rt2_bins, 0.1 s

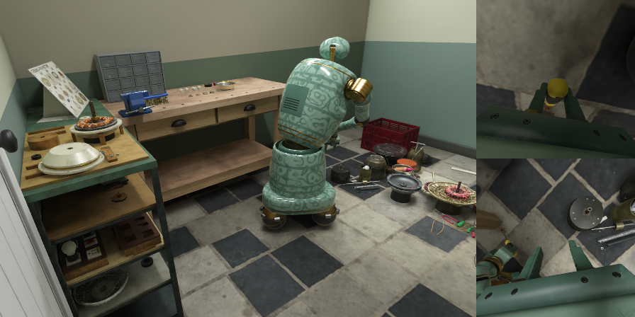R 484 158 321, 16 26 -95, 85 -53 0, 51. L 274 278 90, 0 18 -98, -100 0 0, 32. Base. Camera -1197 -1228 1237, 48 77 -42, 84 -54 -5

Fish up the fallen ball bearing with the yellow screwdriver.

0 128 128 128 128 128 128 137 128 130 130 125 128 128 202 128 128 128
